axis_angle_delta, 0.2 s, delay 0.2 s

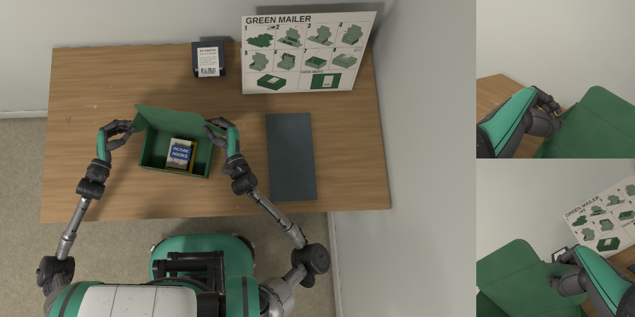R 605 -113 979, 52 79 -32, 85 -49 18, 1, tips 17 39 124, 24 55 126, 5 55 125, -12 54 121, -28 52 109. L 608 133 984, 55 -77 -31, -83 -52 -18, 2, tips 17 -38 124, 23 -57 125, 4 -53 125, -13 -49 119, -28 -52 109. Base. Camera 324 -196 1928, 18 -1 -98, -3 -100 0

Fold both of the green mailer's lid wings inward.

right position: -0.8 1.8 -0.2; rotation: -0.13 0.37 0.92 3.5; gripper: 1.8; thumb: -0.1 -1.1 0.0; index: -0.2 1.0 0.0; middle: 0.0 1.1 0.1; ring: 0.0 1.2 0.1; little: 0.1 1.4 -0.1
left position: -0.8 -1.8 -0.2; rotation: 0.11 0.34 -0.94 3.8; gripper: 1.9; thumb: -0.2 1.0 0.0; index: -0.1 -1.2 0.0; middle: 0.0 -1.2 0.0; ring: 0.0 -1.4 0.2; little: -0.1 -1.4 0.0
